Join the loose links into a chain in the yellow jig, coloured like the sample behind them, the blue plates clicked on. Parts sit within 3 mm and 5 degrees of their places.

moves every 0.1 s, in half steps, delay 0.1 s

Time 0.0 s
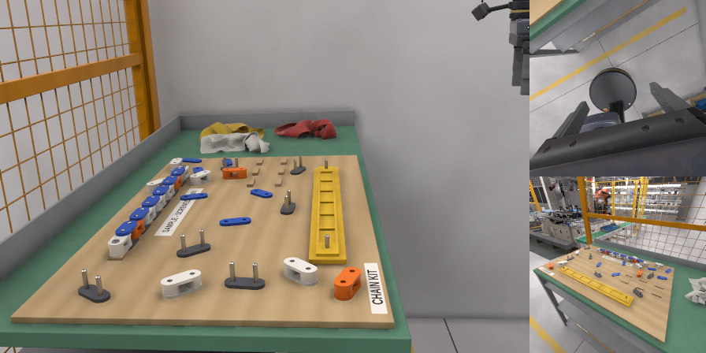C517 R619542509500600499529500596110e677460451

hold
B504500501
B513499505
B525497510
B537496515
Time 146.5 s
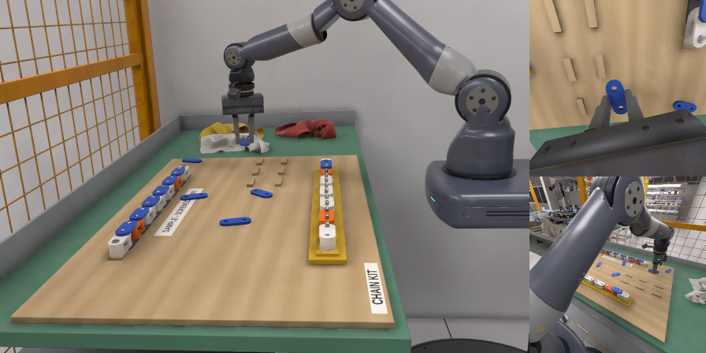C517 R482586609500600501400500492027e553494581

R579500415498508500500
R579500415498508500500
R576500416498508498500
R574500416498508498500
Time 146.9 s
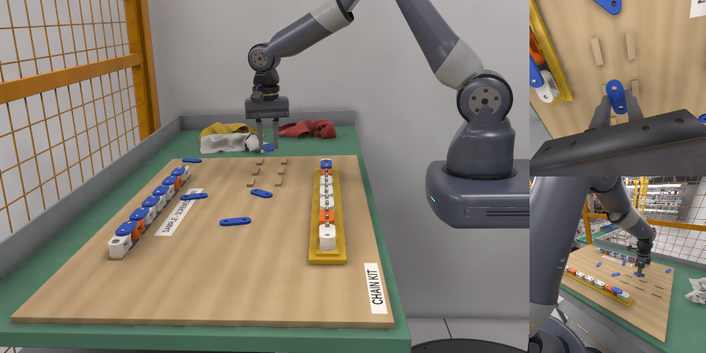C517 R499586591500600500400500498027e565480571

R574500416500508500500
R576500418500508500500
R576498418498508500500
R574500418498508500500
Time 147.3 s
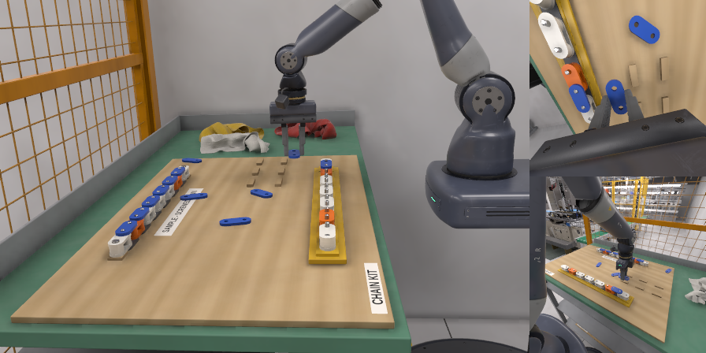C517 R515586573500600500400500505027e576471562

R569502423498508500500
R561504432498508498500
R546508451
R528512469500502500500
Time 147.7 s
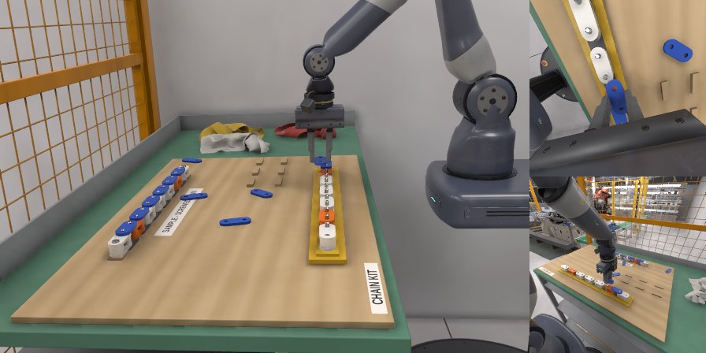C517 R529586557501600500401501510027e586465555

R513508486
hold
R502498500498500500500
hold
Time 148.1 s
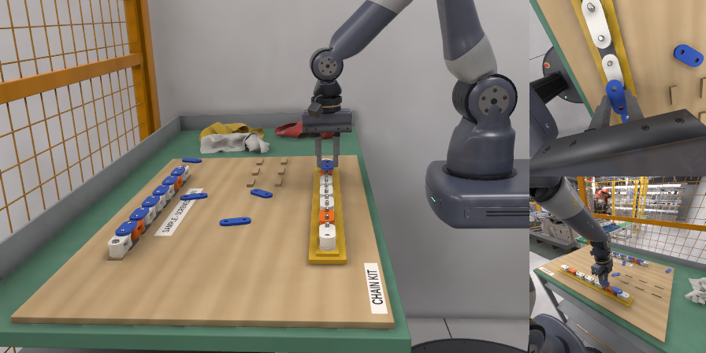C517 R531588554500600500401500511027e587465554

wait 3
R500500502
hold
R500500502
hold
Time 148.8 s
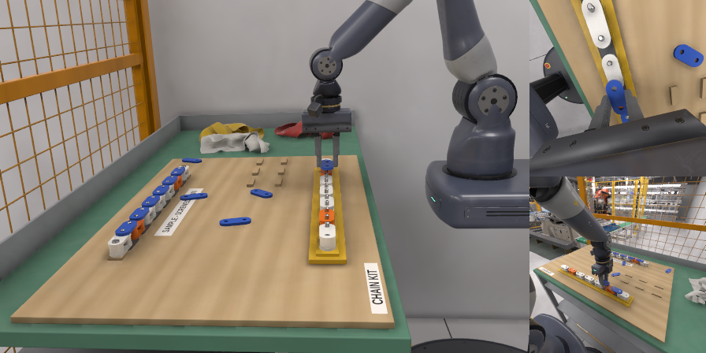C517 R531588554500600499401501511027e587465554

hold
R500510502
R498518502500500498500
R498520502
R500516502
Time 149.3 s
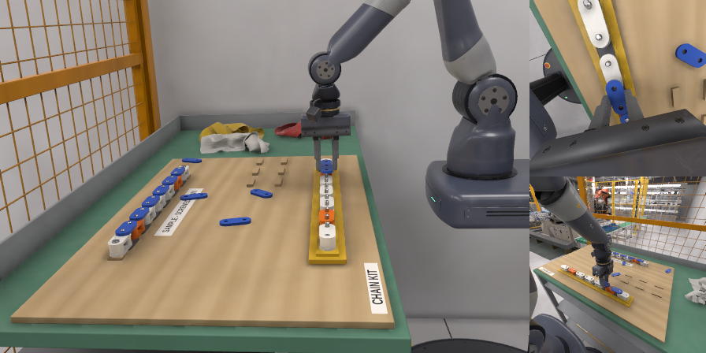C517 R531591554502600500401502511027e584466554

R502514502
R502514500
R500510500
hold
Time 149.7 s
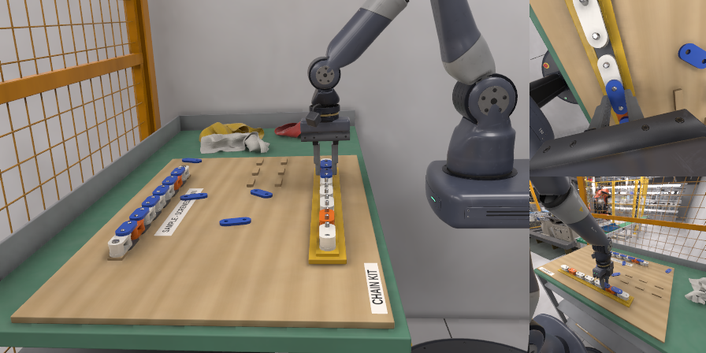C517 R531593554501600500401501511027e582467554

hold
R502504500500500500514
R502502500500500500513
hold
hold
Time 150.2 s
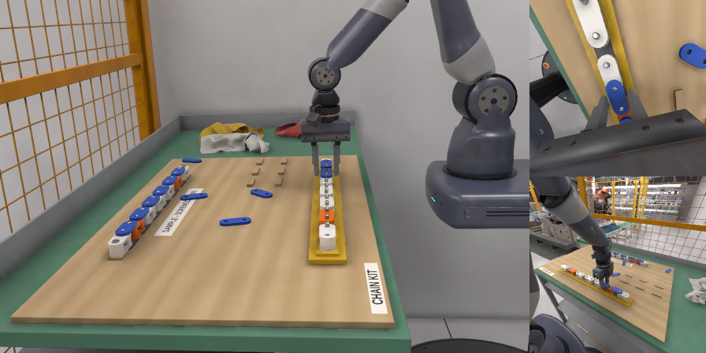C517 R531593554501600500401501511039e582467554

hold
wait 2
R500478502
R498462502500498500500
R486464501500490500500
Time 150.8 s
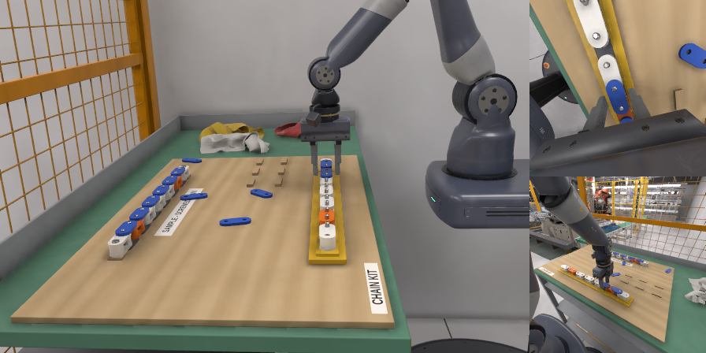C517 R531591554501600500401501511040e584466554

R469478500500480500505
R453490500500470500500
R443496498500464500500
R439498499500462500497
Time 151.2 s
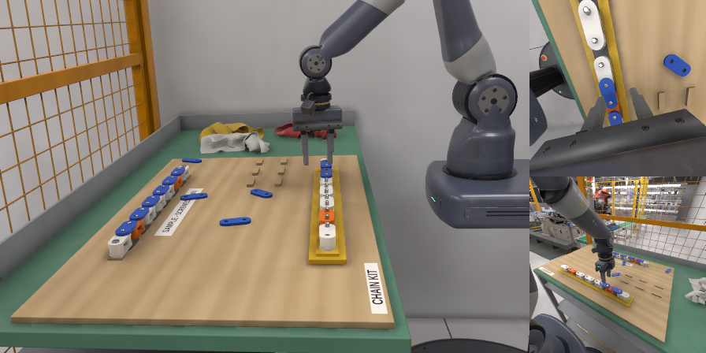C517 R524586554501600500400501497045e583467554

R437498501500460502500
R439498499500460502500
R439498499500460502500
R439500499500462502500
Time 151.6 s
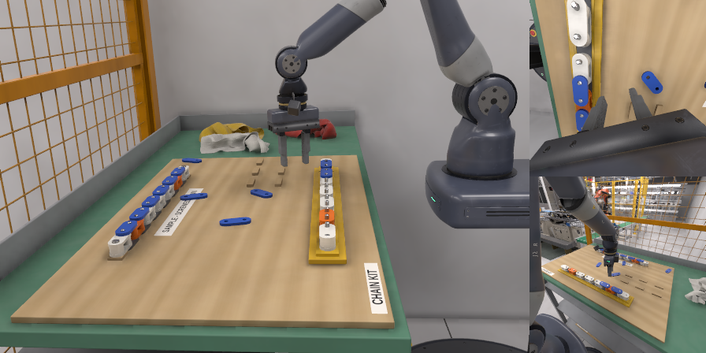C517 R511586554501600500405501468042e574471554

R439500499500462500500
R441506499500464500500
R449516501500468502500
R467528500500478502500
